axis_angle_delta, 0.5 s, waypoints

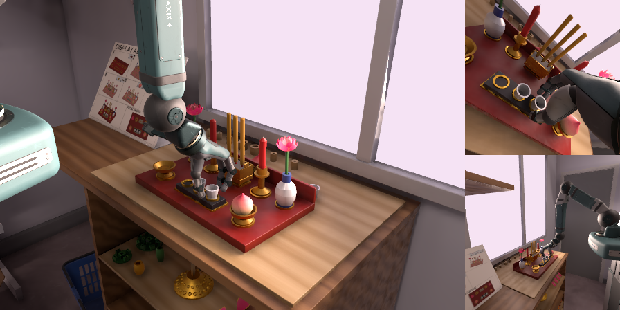R 461 -144 71, 0 0 -100, 93 -37 0, 39, tips 15 20 125, 24 74 126, 7 74 125. Base. Camera -196 -553 509, 80 43 -42, 48 -88 1

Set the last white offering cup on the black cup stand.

position: 1.8 -1.9 9.0; rotation: 0.21 0.36 -0.91 1.8; gripper: 3.9; thumb: 0.0 -0.1 0.0; index: 0.0 0.1 0.0; middle: 0.0 0.1 0.0
base: 0.0 0.0 0.0
